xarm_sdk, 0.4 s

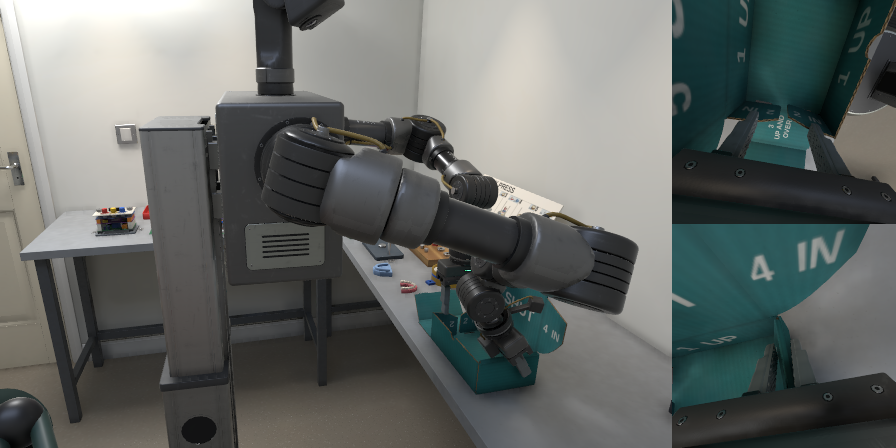R 528 -102 48, 55 4 -84, 4 -100 -3, 19. L 487 98 81, 1 0 -100, -100 -2 -1, 63. Base. Camera -1 -820 624, 19 93 -32, 98 -19 0
right.set_servo_cartesian([528.4, -102.3, 48.2, -178.2, -33.2, 1.3])
right.set_gripper_position(144)
left.set_servo_cartesian([486.6, 97.7, 80.8, -179.4, -0.2, -88.9])
left.set_gripper_position(489)
base.move(0.0, 0.0, 0.0)

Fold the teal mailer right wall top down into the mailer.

right.set_servo_cartesian([530.0, -109.7, 38.2, -181.9, -32.9, 3.2])
right.set_gripper_position(136)
left.set_servo_cartesian([487.3, 98.8, 73.0, -180.0, -0.1, -88.9])
left.set_gripper_position(494)
base.move(-0.1, 0.0, 0.0)
